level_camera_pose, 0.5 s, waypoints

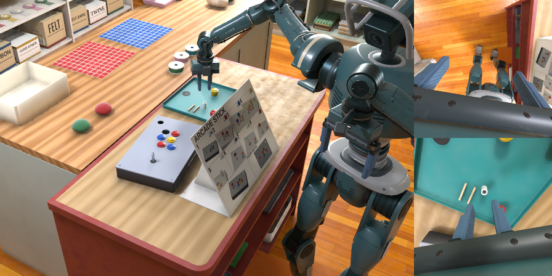R 14 1003 1677, 0 100 0, 98 0 18, 29. L 337 688 838, 0 100 0, -64 0 77, 110. Base. Camera 1114, 1 60 80, 100 -2 0
R503751669500600500598500518029 L584672459500600500436500577110 B500500500

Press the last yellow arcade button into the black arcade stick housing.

R515760698500600501598499519029 L584672460
